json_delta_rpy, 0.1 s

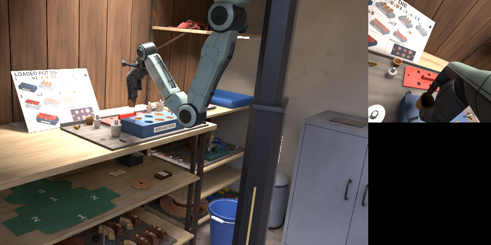R 531 -169 188, 1 0 -100, 66 -75 1, 21, tips 19 27 149, 20 82 151, 8 52 85, -13 49 76. Base. Camera -223 1355 528, 29 -92 -25, -94 -32 8

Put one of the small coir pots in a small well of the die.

{"arm": {"position": {"x": -18.9, "y": -6.6, "z": -5.8}, "grip": 0.15}}
